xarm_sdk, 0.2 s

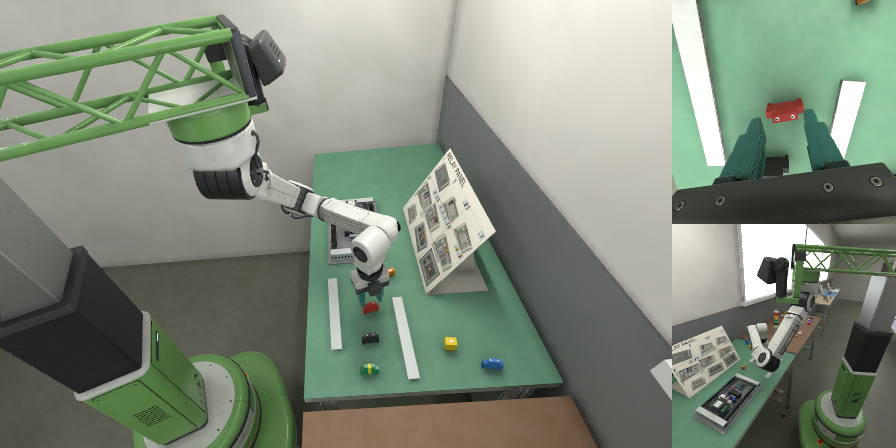R 580 -116 72, 0 1 -100, 99 -13 0, 42. Base. Camera 336 -599 877, 24 69 -68, 91 -40 -9
arm.set_servo_cartesian([579.6, -116.3, 72.3, -179.9, -0.4, 82.3])
arm.set_gripper_position(381)
base.move(0.0, 0.0, 0.0)

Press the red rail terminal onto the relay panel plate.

arm.set_servo_cartesian([579.7, -116.2, 61.4, -179.9, -0.3, 82.2])
base.move(0.0, -0.1, 0.0)
